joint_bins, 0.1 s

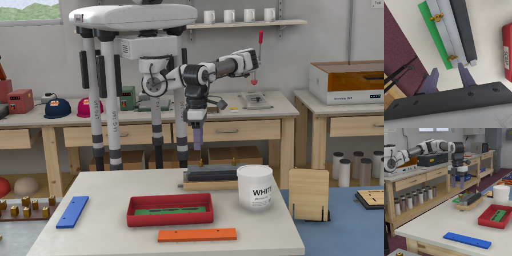R joints -53 102 84 116 76 90 62, 670 -50 964, 0 0 -100, 81 -59 0, 47. Torso joints 622. Camera 1985 -743 1422, -86 44 -26, 46 89 -4

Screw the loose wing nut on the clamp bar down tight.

123 132 120 133 121 131 125 110 128
